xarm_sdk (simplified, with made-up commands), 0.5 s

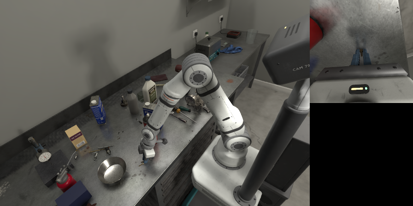R 399 288 16, 13 22 -97, -86 51 0, 10. Base. Camera -51 585 853, 56 -53 -64, -74 -66 -10
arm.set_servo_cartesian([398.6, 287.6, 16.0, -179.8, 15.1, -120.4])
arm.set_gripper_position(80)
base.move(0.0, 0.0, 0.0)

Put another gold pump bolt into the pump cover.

arm.set_servo_cartesian([388.8, 294.1, 41.5, -179.8, 15.2, -120.4])
arm.set_gripper_position(0)
base.move(0.1, 0.0, 0.0)
